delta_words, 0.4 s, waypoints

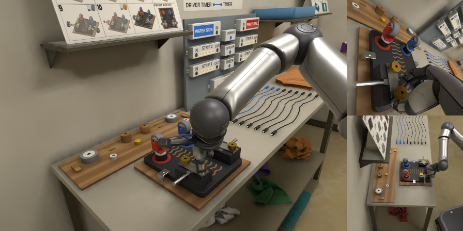R 51 350 474, 0 100 0, 8 0 100, 29, tips 12 18 104, 20 60 105, 5 60 106, -8 35 48. Base. Camera 426, -2 40 92, 100 5 0

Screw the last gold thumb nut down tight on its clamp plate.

R away 1 ccw 39 open 1t500500500i500500500m500500500r500499507
